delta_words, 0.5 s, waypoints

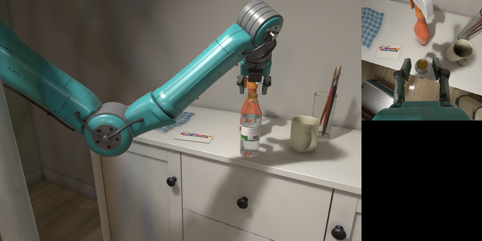R 198 182 767, 15 74 65, 97 0 -23, 48. Camera 388, -1 33 94, 100 3 0

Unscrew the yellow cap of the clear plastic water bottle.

R left 2 down 7 cw 21
